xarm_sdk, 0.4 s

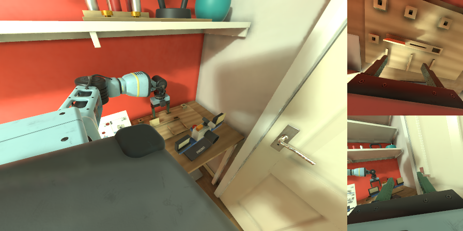R 386 -176 262, 63 69 36, 74 -67 -1, 62. L 434 595 150, 1 3 -100, 99 -14 1, 90. Base. Head 51 39. Camera 112 67 617, 49 61 -63, 78 -63 0
right.set_servo_cartesian([386.3, -176.2, 261.8, -1.7, -69.2, -130.3])
right.set_gripper_position(480)
left.set_servo_cartesian([433.6, 594.8, 150.3, 179.6, -1.9, 81.8])
left.set_gripper_position(694)
base.move(0.0, 0.0, 0.0)
head.move(50.9, 38.7)

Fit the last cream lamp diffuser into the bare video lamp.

right.set_servo_cartesian([386.4, -176.3, 261.8, -1.7, -69.2, -130.3])
left.set_servo_cartesian([396.5, 632.1, 115.0, 180.4, 0.2, 80.5])
base.move(0.0, 0.1, 0.0)
